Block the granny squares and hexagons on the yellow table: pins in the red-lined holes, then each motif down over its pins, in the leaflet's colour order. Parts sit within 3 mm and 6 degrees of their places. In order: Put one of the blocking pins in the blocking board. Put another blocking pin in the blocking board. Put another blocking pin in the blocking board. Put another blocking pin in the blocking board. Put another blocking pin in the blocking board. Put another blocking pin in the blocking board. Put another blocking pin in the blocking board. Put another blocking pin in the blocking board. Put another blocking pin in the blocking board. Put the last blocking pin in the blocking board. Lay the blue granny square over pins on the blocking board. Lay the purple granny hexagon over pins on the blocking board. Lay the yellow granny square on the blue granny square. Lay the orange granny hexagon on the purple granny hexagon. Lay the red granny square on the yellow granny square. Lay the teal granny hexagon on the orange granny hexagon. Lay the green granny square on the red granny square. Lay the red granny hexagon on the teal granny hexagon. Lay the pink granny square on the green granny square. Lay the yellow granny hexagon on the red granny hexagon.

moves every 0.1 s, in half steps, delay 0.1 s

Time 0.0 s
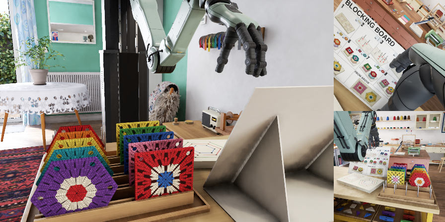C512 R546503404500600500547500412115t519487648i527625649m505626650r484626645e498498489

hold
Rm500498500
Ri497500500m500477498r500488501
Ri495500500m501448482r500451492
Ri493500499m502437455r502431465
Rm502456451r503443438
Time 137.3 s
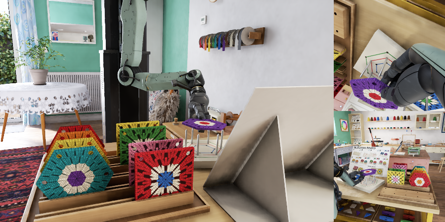C512 R532549450505499400500600499001t519546649i531565650m508567650r487552567e459518550

R500500500
hold
hold
R500504500
R499508498501498497500
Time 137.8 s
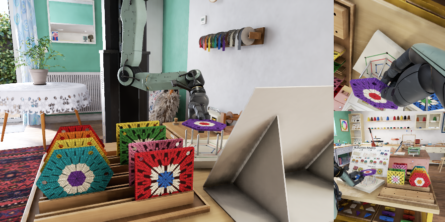C512 R532549450505500400500600500001t519546649i531565650m508567650r487552567e459518550

R499510498502498495500
R500512500502498495500
R499512498
R500508496
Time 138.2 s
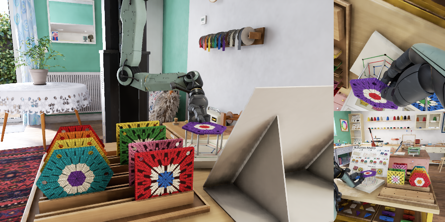C512 R532551450507501400503600501001t519546649i531565650m508567650r487552567e458517550

R499504496
R496502500
R495500504
R498500507
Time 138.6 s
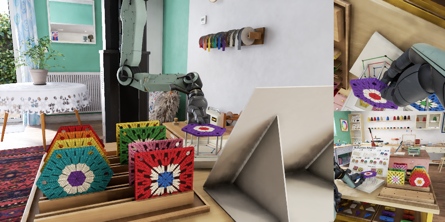C512 R531552450507501400503600501001t519546649i531565650m508567650r487552567e458517551

R500500506
R504500505
R507500502
R508502499
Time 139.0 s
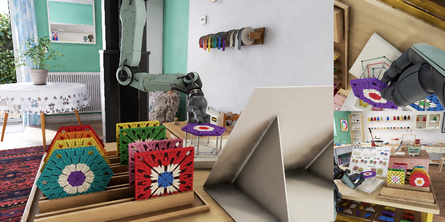C512 R532552451507501400503600501001t519546649i531565650m508567650r487552567e457517551

R505502496
R502500493
R498500494
R496502495
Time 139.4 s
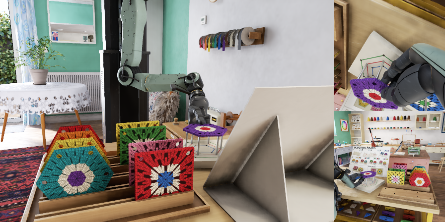C512 R533553450507501400503600501001t519546649i531565650m508567650r487552567e459517550

R496504500
R498504505
R500506504
R501510502
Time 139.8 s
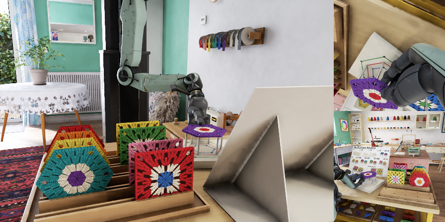C512 R532553450507501400503600501001t519546649i531565650m508567650r487552567e458517550

R500508500
hold
hold
hold
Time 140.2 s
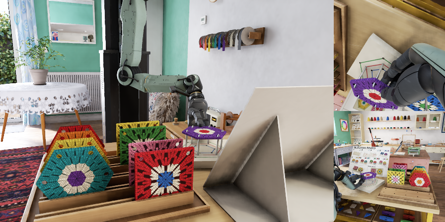C512 R532555450507501400503600501001t519546649i531565650m508567650r487552567e458517550

hold
hold
R498500501
hold
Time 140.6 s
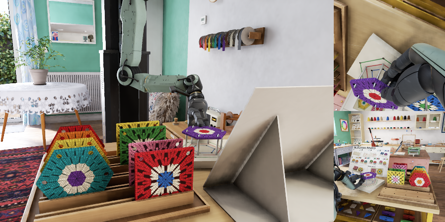C512 R532555450507501400503600501001t519546649i531565650m508567650r487552567e458517550

hold
hold
R499500498512500502500
R500500496524500501500t501510497i498494498m500496498
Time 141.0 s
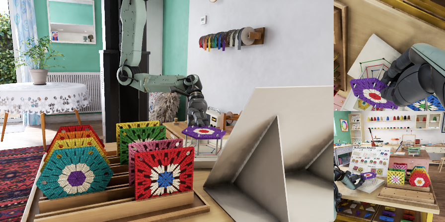C512 R531555450507503400503600503001t519546649i531565650m508567650r487552567e458517550

R502498495529500502500t500503499i499498499m500499499
R500498496529500502500t500499500i500501500m500501500
R500502496529500502500
R502504493529500502500i500501500m500501500
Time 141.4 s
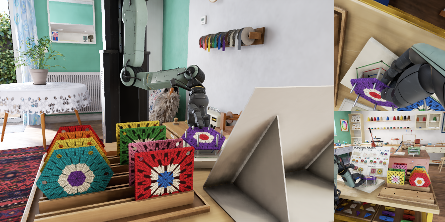C512 R532556450507524403502597524004t519544649i531567651m508568650r487552567e462518549

R500506494529502502500t500499500i500501500m500501500
R500508494527502502500t500497500i500503500m500503500
R502508493527500502500t500495500i500505500m500504500r500498504
R500508494526500501500t501497500m500503500r500497507
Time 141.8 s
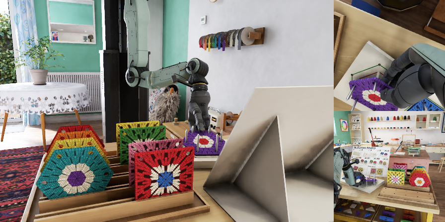C512 R532558449506544410500590544008t519542649i531569651m508570650r487552567e469518544

R500504496517502500500i500502500m500501500r500497508
Rt500501500r500499507
R500500500501500502500r500500505
Rr500500503
